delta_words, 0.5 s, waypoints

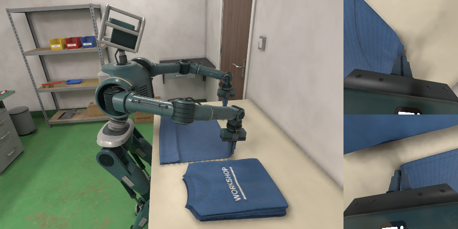R 257 638 852, -5 100 -1, -100 -5 -5, 6. L 340 618 1356, -4 100 0, 100 4 3, 3. Base. Camera 1467, -2 44 90, 100 6 0

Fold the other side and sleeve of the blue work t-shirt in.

R left 14 up 30 near 1 tipaway 0 close 6 L left 32 up 67 near 1 tipleft 1 close 3 B500500500
